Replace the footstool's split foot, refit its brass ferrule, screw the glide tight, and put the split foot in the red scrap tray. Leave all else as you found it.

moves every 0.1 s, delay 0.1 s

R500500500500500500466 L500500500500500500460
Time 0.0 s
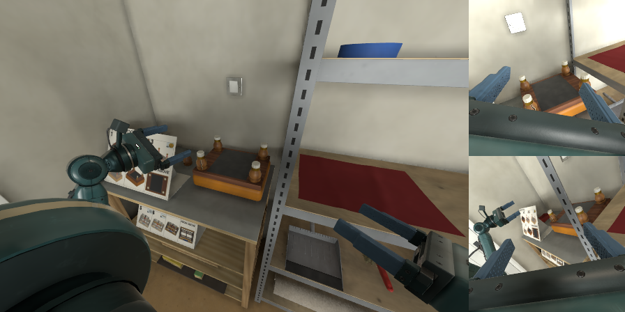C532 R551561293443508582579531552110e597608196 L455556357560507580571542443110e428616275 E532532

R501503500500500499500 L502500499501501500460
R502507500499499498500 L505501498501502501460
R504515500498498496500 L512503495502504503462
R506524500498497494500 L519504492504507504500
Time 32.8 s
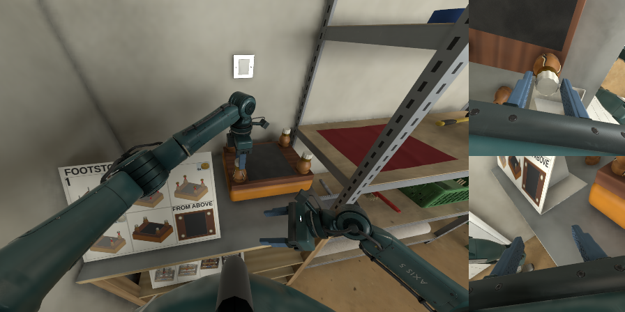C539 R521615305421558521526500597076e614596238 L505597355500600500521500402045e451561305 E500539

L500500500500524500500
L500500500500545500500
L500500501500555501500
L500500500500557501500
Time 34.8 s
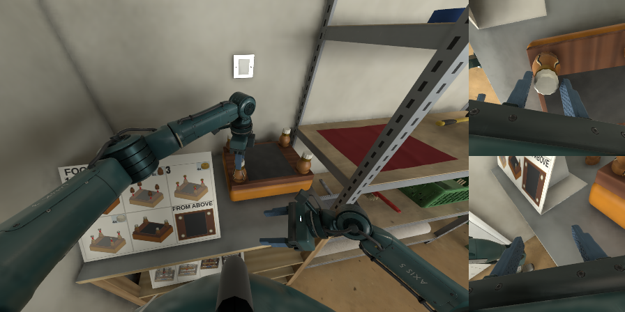C539 R521615305421558521526500597076e614596238 L505597355500600500532500595045e447552307 E500539

L500500500500557500500
L500500500500557500500
L500500500500557500500
L500500500500557501500
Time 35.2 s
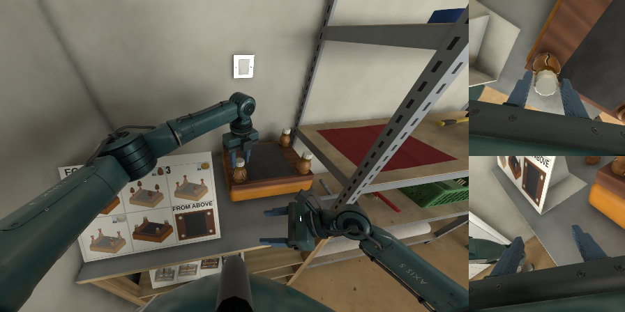C539 R521615305421558521526500597076e614596238 L505598355501600500592499540045e447551307 E500539

L500500500500557501500e501495501
L500500500499553500500
L499500500499533500500
L499500500500513500500
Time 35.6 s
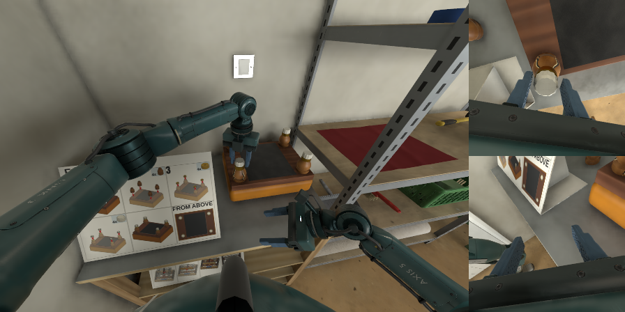C539 R521615305421558521526500597076e614596238 L505598355500600500592500461045e447549308 E500539

L500500500
hold
L500500500500499500477
hold
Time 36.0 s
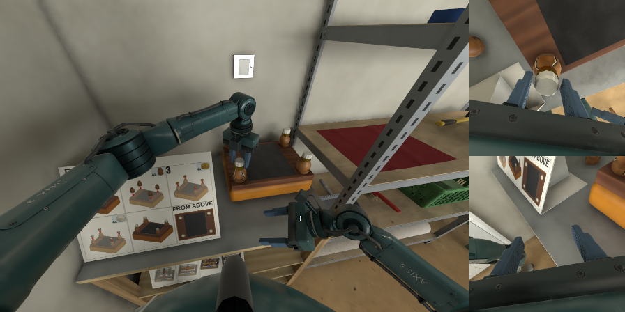C539 R521615305421558521526500597076e614596238 L504598355500600500587500450045e447549308 E500539

L500500500
hold
L500500500500496500500
L500500500500477500500
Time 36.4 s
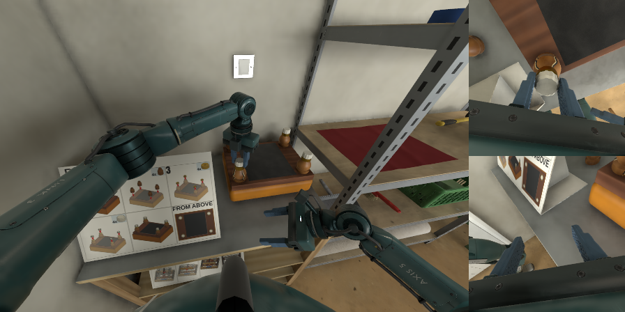C539 R521615305421558521526500597076e614596238 L504598355500600500587500451035e447549308 E500539

L500500500500456500500e501501500
L500500500501445500500
L501500500501443500500
L501500500501443500500e501501500
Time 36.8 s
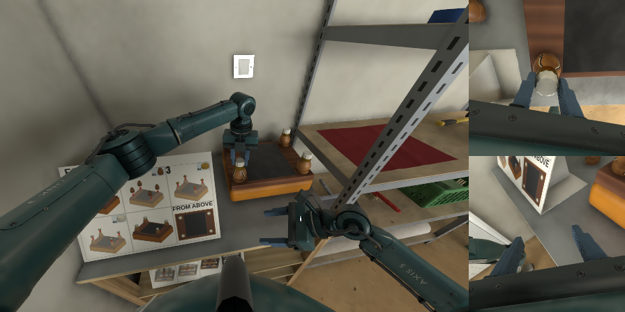C539 R521615305421558521526500597076e614596238 L504598355500600500600500502035e447550307 E500539

L501500500501443500500
L501500500501443500500
L501500500501443500500
L501500501501443500500
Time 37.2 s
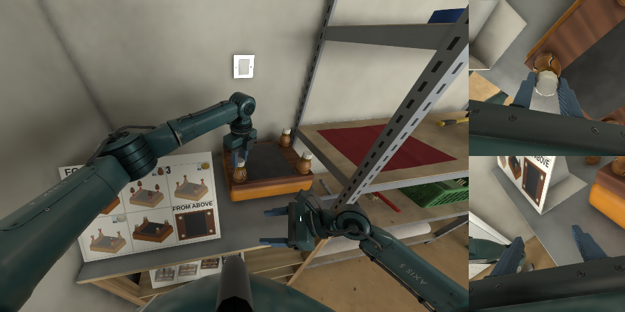C539 R521615305421558521526500597076e614596238 L504598355500600500565500576035e447551307 E500539

L502500501501444500500e502501500
L502500501501443500500
L502500501501443500500
L502500501502443500500
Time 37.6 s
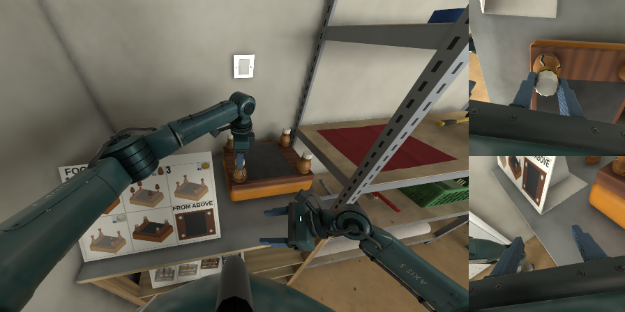C539 R521615305421558521526500597076e614596238 L504597355500600499488501599035e448552307 E500539

L502500501502443500500
L502500502501443500500e501502499
L502500502501443501500
L502500502502443501500
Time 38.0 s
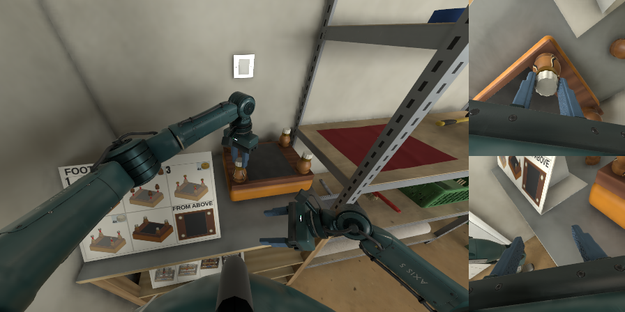C539 R521615305421558521526500597076e614596238 L504597355501600499418501558035e448554307 E500539

L501500502502442501500
L501500502502443501500
L501500502501443501500e503503499
L501500502501443501500
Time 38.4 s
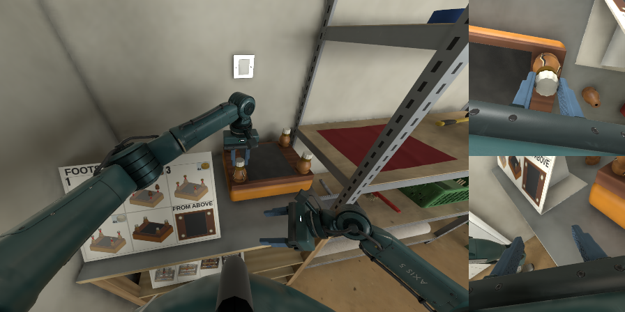C539 R521615305421558521526500597076e614596238 L504597355501600499402500478035e449557306 E500539

L501500502501443501500
L501499502501443501500
L501499502501443501500
L501499502501443500500e503503499
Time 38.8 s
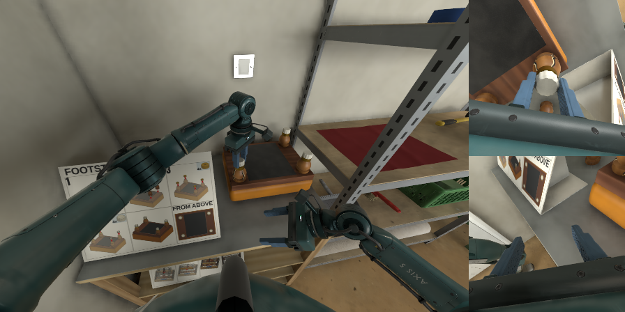C539 R521615305421558521526500597076e614596238 L505597355500600500451500413035e450559306 E500539

L501499501501447500510
L501499501501466500500
L500500500500487500500
hold
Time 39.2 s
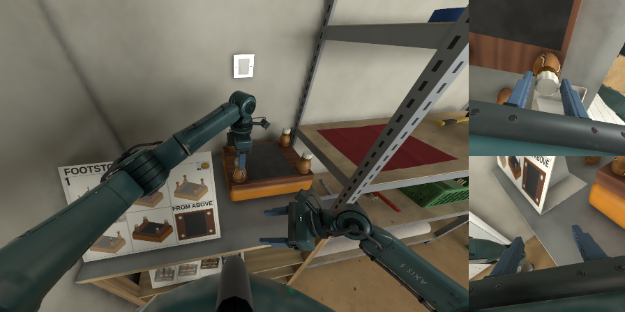C539 R521615305421558521526500597076e614596238 L505597355500600500519500402045e451560305 E500539

L500501500500504500500
L500501500500524500500
L500500500500544500500
L500500501500555500500
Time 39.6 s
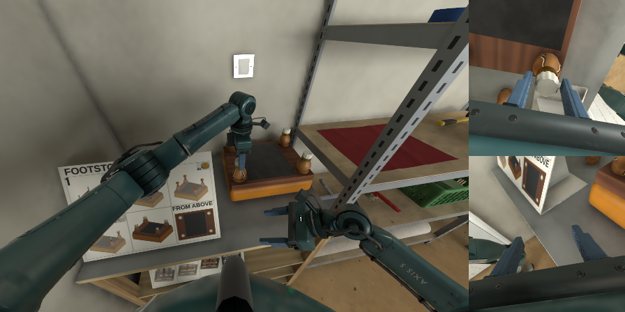C539 R521615305421558521526500597076e614596238 L505597355500600500507500400045e451560305 E500539

L500500501500557500500e495491502
L499500500500557501500
L499500500500557500500
L500500500499557500500
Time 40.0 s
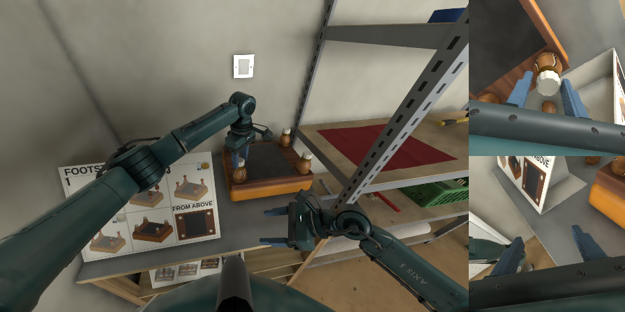C539 R521615305421558521526500597076e614596238 L505597356500600500432500426045e449558306 E500539

L500500500499557500500
L500500500500557500500
L500500500500557500500
L500500500499557501500e498493500
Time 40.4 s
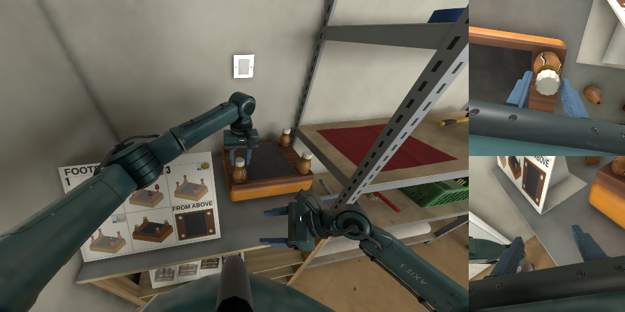C539 R521615305421558521526500597076e614596238 L504597355500600500400500501045e448556306 E500539

L500500500499557501500
L500500500500557500500
L500500500500556500500
L500500500499557500500
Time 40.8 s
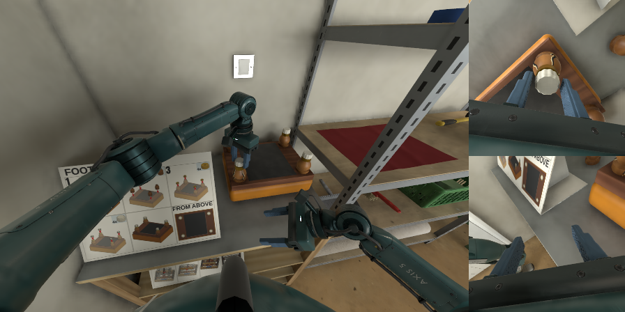C539 R521615305421558521526500597076e614596238 L505597355500600500434500575045e448554307 E500539

L500500500499557500500e499494501
L500500500500557500500
L499500500500557500500
L500500500500557500500
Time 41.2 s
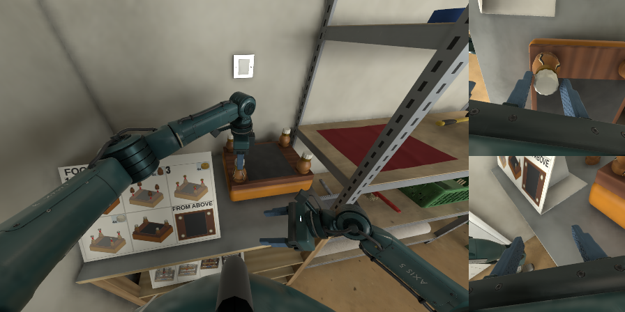C539 R521615305421558521526500597076e614596238 L504597356500600500511500599045e447552307 E500539

L500500500500557500500
L500500500500557500500e498494501
L500500500499557500500
L500500500499557500500
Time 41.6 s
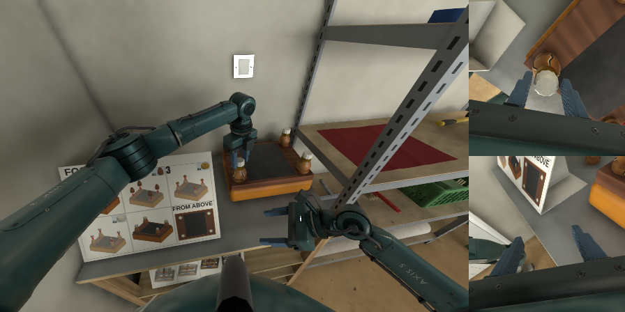C539 R521615305421558521526500597076e614596238 L504598355500600500581500559045e447551307 E500539

L500501500500557500500
L500500500500558500500
L500500500500554500500
L500500500500533500500
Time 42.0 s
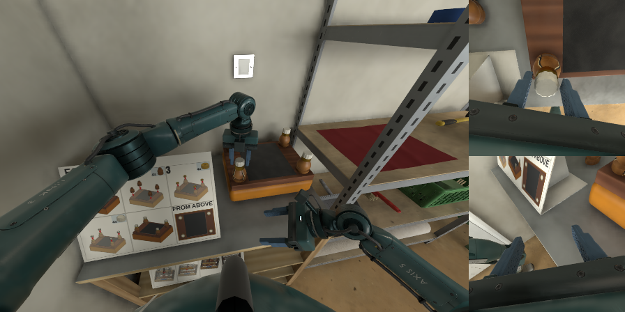C539 R521615305421558521526500597076e614596238 L504598355500600500598500479045e447550307 E500539

L500500500500513500500
hold
hold
L500500500500499500477
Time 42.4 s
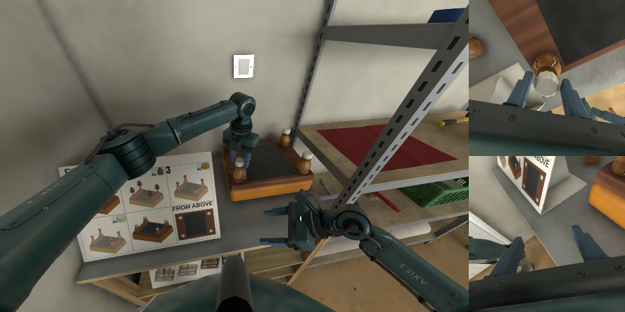C539 R521615305421558521526500597076e614596238 L504598355500600500587500450045e447550308 E500539

hold
hold
hold
L500500500500496500500e499497500
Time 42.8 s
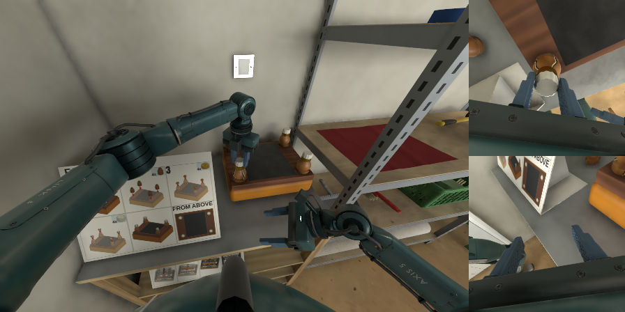C539 R521615305421558521526500597076e614596238 L504598355500600500587500451035e447550308 E500539

L500500500500477500500e499497500
L500500500500456500500
L500500500500445500500
L501500500501443500500
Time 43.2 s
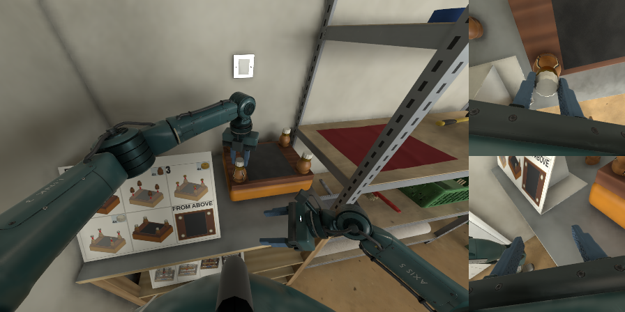C539 R521615305421558521526500597076e614596238 L504597355500600500598500481035e446549308 E500539

L501500500501443500500
L501500500501443500500e501501500
L501500500501443500500
L501500500501443500500
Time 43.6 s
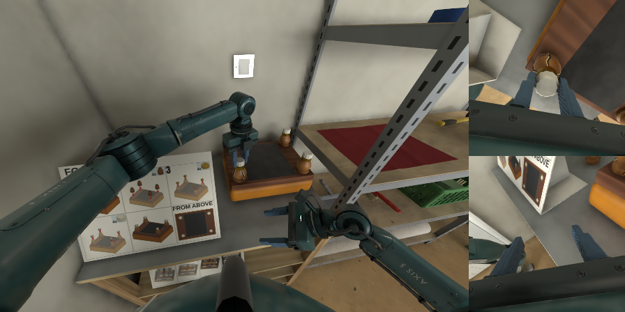C539 R521615305421558521526500597076e614596238 L504598355500600500580500560035e447551307 E500539

L502500500501444500500
L502500501501443500500
L502500501501443500500e502501500
L502500501501443500500
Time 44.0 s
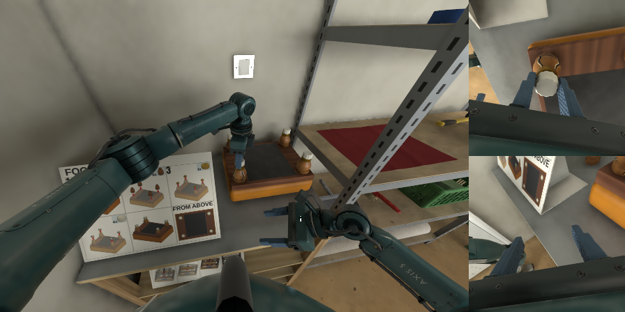C539 R521616305421558521526500597076e614596238 L504598355500600499509501600035e448553307 E500539

L502500501501443500500
L502500501502443500500
L502500502502443500500
L502500502502443500500e502503500
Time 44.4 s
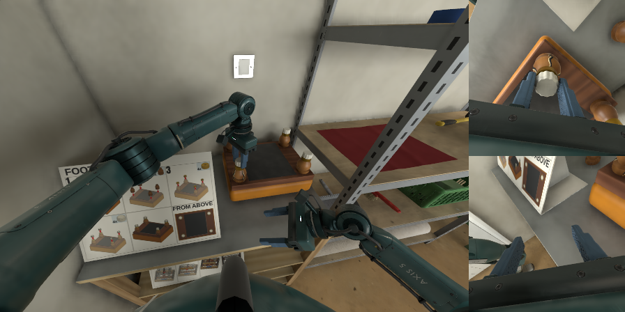C539 R521615305421558521526500597076e614596238 L504597355500600499432501573035e448554307 E500539

L502499502502443501500
L501499502501443501500
L501499502501443501500
L501499502501443501500e503502499
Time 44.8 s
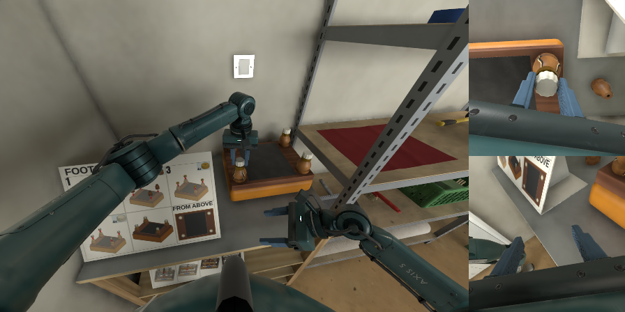C539 R521615305421558521526500597076e614596238 L504597355501600499400501499035e449556307 E500539

L501499502501443501500
L501498502501443501500
L501498502501443501500
L500497502501443501500
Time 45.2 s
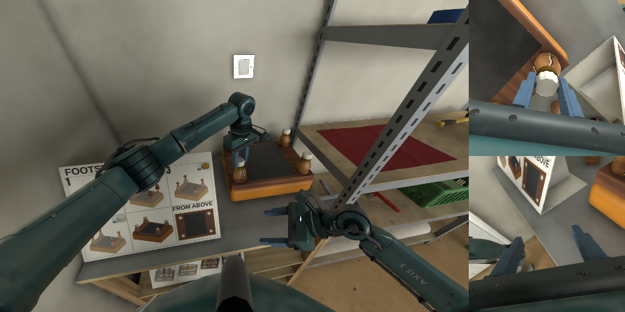C539 R521615305421558521526500597076e614596238 L505598355501600499434500425035e449558306 E500539

L500497502501443501500e504502499
L500496502501446501500
L500498501501466500500
L500500500500487500500
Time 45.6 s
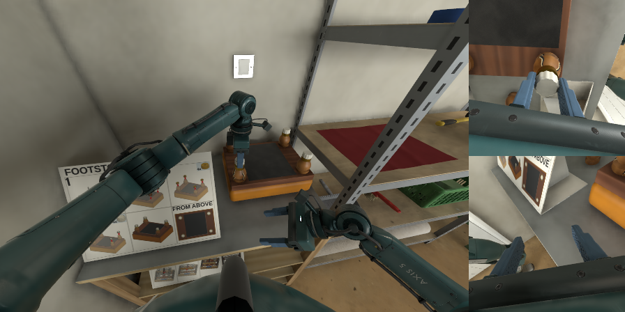C539 R521615305421558521526500597076e614596238 L504597355500600500509500400035e451560306 E500539

L500500500500498500500
hold
hold
hold
R499498505500502500500 L500495500
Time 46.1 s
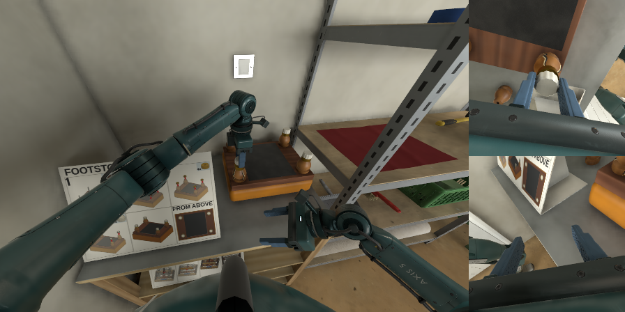C539 R521615305421558521526500597076e614596238 L505596356500600500521500402035e451560305 E500539

R497496512500504500500 L500489500
R495493523500508500500 L499480500500500499500
R493491534500511500500 L496473500501500498500
R490488544500515500500 L488468500505501495500
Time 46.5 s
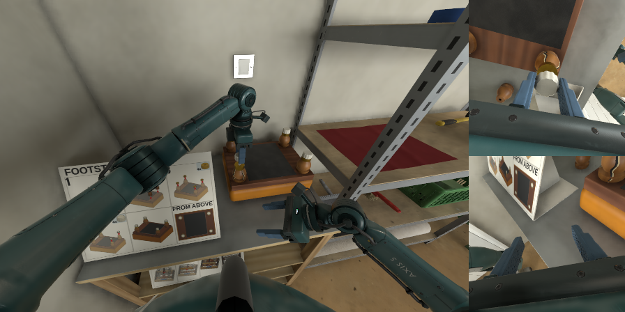C539 R520613312423558528534500594076e611598241 L504590356501600501521500402035e451558306 E500539

R489485551500517500500 L479467501509501491500e462499502
R488483553500518500500 L472467501511501488500
R489484553500519500500 L470465501511502486500
R491486547500517500500 L470464501512502486500
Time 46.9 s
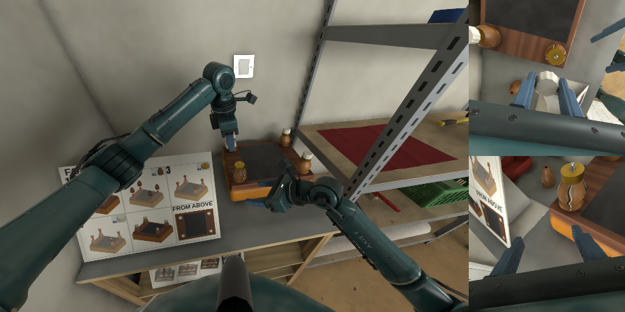C539 R514607333432558545556500583076e599604254 L495576356515598515520511403035e438557306 E500539

R492489539500514500500 L470465501512502486500
R495492527500510500500 L473469501511502488500
R497495516500506500500 L478474501509501490500
R499498507 L485481500506501493500
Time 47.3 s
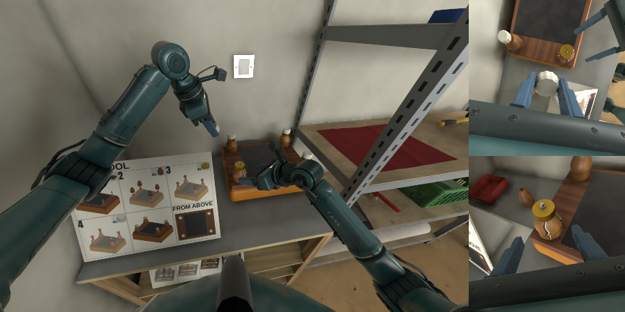C539 R511603348442558557570500572076e587606265 L483562356533589530521525405035e421560302 E500539

L491489500503501496500
R500500500 L496496501501500498500
hold
L500500500
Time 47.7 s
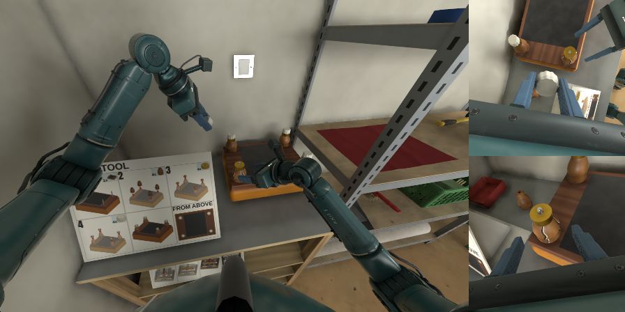C539 R511603349442558557571500571076e586606267 L479557356539586534522527406035e416561301 E500539

hold
R500501500500500500496
R498503502
R494506505
R489511509
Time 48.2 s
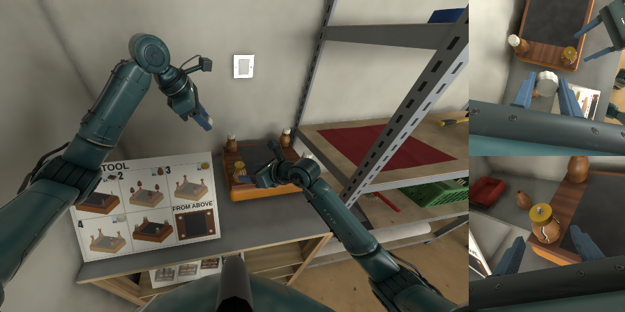C539 R510603349442558557571500571072e586606267 L479557356539586534522527406035e416561300 E500539

R486515513
R484517515
R485515515
R489511511
